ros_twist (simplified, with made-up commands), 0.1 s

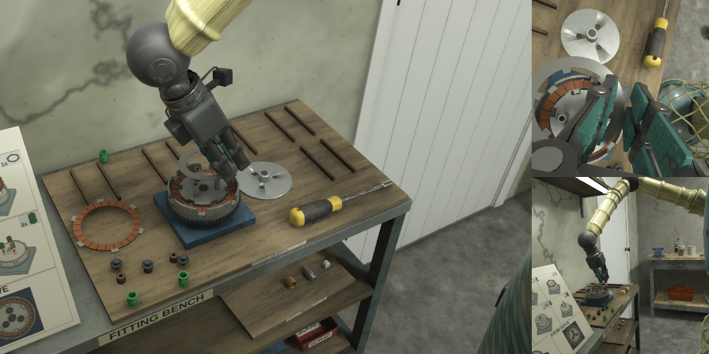R 688 -52 142, -17 -41 -89, -98 13 13, 17. Base. Camera 105 406 747, 56 -52 -65, -64 -77 6

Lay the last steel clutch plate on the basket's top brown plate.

twist: {linear: {x: -0.020, y: 0.058, z: -0.028}, angular: {x: 0.00, y: 0.00, z: 0.00}}
gripper: {position: 0.011}
cmd_vel: {linear: {x: 0.000, y: 0.000}, angular: {z: 0.00}}
